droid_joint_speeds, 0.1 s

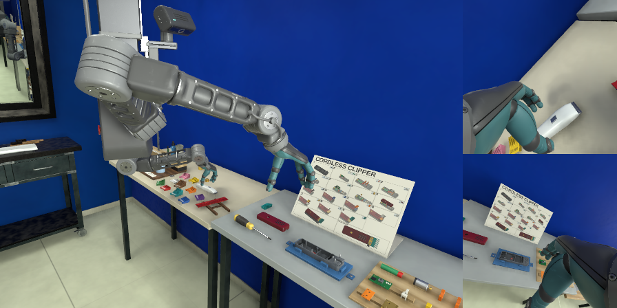R joints 38 126 -49 124 106 -34 8, 392 -510 1218, 0 0 -100, 100 0 0, 96, tips 15 -12 123, 21 106 124, 4 106 125, -13 107 122. L joints -11 12 -17 119 -27 -88 40, 408 258 916, -12 21 -97, -89 -45 1, 62, tips 15 -8 125, 24 -85 125, 6 -85 125, -10 -40 66. Torso joints 497. Base. Camera -50 -1126 1534, 38 88 -30, 92 -39 3

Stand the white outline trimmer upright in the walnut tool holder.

[0.01, 0.00, -0.01, -0.01, 0.01, -0.01, -0.02, 0.00, 0.000, 0.000, 0.000, 0.000, 0.000, 0.000, 0.000, 0.000, 0.000, 0.000, 0.000, 0.000, 0.00, -0.01, -0.01, -0.03, -0.01, 0.02, 0.01, 0.34, 0.000, 0.000, 0.000, 0.000, 0.000, 0.000, 0.000, 0.000, 0.000, 0.000, 0.000, 0.000, 0.001, 0.000, 0.000, 0.00]
